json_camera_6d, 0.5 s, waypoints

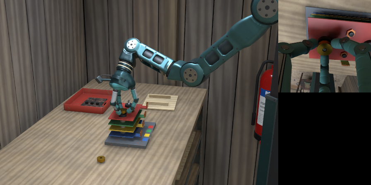R -64 67 1497, 0 94 35, 61 -28 75, 29, tips 0 -23 152, 20 11 152, -19 11 152. Base. Camera 1555, 0 -94 -34
{"arm": {"position": [-0.064, 0.067, 1.497], "rotation": [-0.796, -0.208, 0.569, 0.605, -0.279, 0.745], "gripper": 0.029, "thumb": [0.000, -0.023, 0.152], "index": [0.020, 0.011, 0.152], "middle": [-0.019, 0.011, 0.152]}, "base": [0.000, 0.000, 0.000]}

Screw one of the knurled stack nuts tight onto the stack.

{"arm": {"position": [-0.064, 0.067, 1.497], "rotation": [-0.903, -0.143, 0.405, 0.430, -0.308, 0.849], "gripper": 0.009, "thumb": [0.000, -0.010, 0.147], "index": [0.003, 0.002, 0.144], "middle": [-0.002, 0.001, 0.143]}, "base": [0.000, 0.000, 0.000]}
